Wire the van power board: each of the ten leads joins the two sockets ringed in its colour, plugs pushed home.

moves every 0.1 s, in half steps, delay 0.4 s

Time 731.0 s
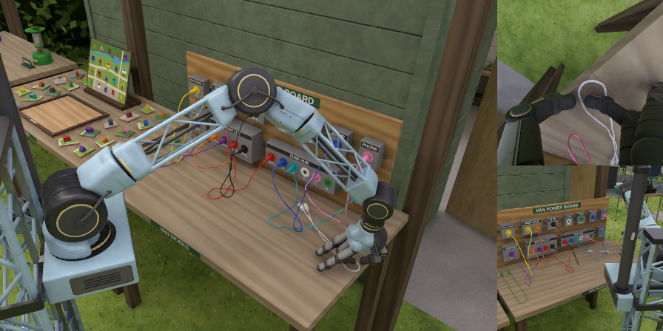C533 R591747488496599513400496498012t500481657i530623659m500517660r470619662e505606494

Rt500503501m500496501
Rt500503501m500496501
Rt500503501m500495500
Rt500503500m500495500
Rt500504500m500495500
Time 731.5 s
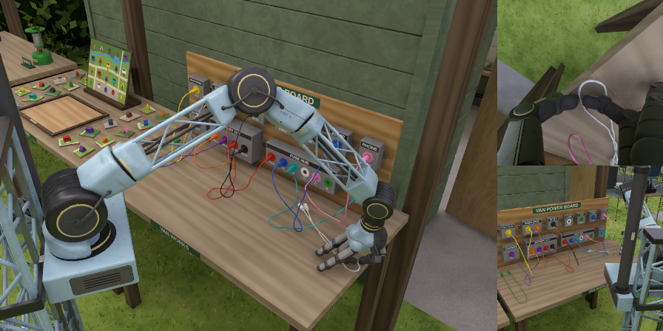C533 R591747488496599513400496498004t500485657i530622659m500512660r470619662e505606494

Rm500495500
Rt500500499m500498499
Rt500503498i500500499m500493496r500504497
Rt500506496i500496503m500489493r500499500
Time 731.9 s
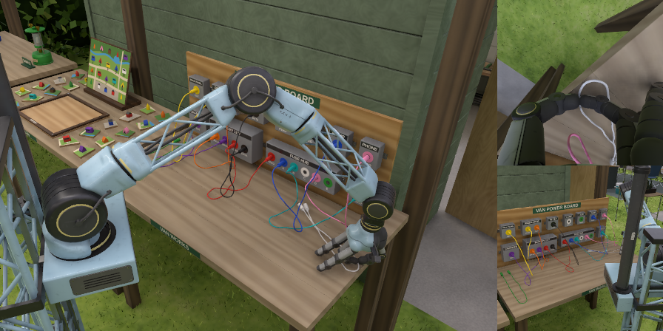C533 R591747488496599513400496498000t500488658i530622659m500508660r470619662e505606494

Rt500507496i500493506m500487493r500495504
Ri500492506r500492506
Ri500492506r500492506
Ri500492506r500492505
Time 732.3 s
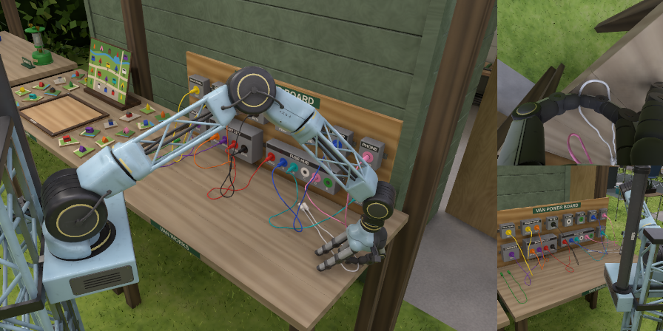C533 R591747488496599513400496498000t500488658i530622660m500508660r470619662e505606494

Ri500492506r500492505
R500506500501500499500r500492505
Ri500492506r500492505
R500502500t500510494i500493505m500484490r500495503
